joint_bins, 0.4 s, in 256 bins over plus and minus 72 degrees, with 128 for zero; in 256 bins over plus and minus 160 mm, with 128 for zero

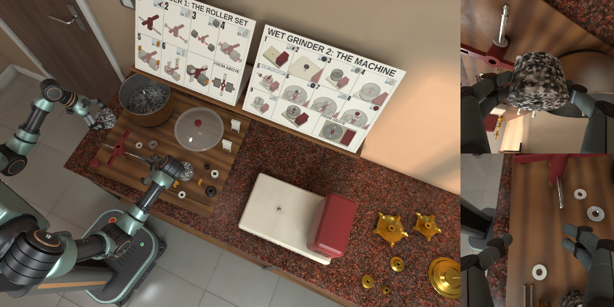R joints 12 3 89 43 -107 -3, 444 -109 106, -17 61 -77, 97 24 -2, 70, tips 0 -44 144, 12 43 145, -12 43 145. L joints 9 8 108 34 -97 -132, 512 173 171, 27 -43 -86, 79 61 -5, 68, tips 0 45 145, 12 -39 142, -12 -40 142. Torso joints 780. Base. Camera 307 -636 1300, 31 22 -92, 57 -82 0

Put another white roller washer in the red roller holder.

128 128 128 128 128 128 141 128 128 128 128 128 128 128 128 128 128 128 128 128 128 129 107 128 128 128 128 128 128 128 128 128 128 140 139 144
